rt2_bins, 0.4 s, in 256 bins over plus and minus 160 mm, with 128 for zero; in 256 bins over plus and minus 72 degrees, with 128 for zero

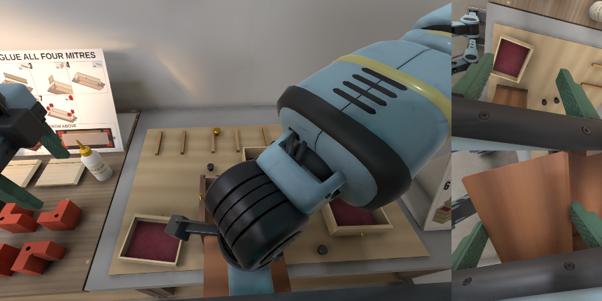R 259 -33 136, 0 0 -100, 100 1 0, 99. L 369 256 260, 0 1 -100, 100 0 0, 78. Base. Head -3 50. Camera 184 -4 522, 64 -3 -77, -5 -100 0

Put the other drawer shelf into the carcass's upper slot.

0 132 128 128 128 128 128 35 128 128 128 128 128 128 75 128 128 128 128 128
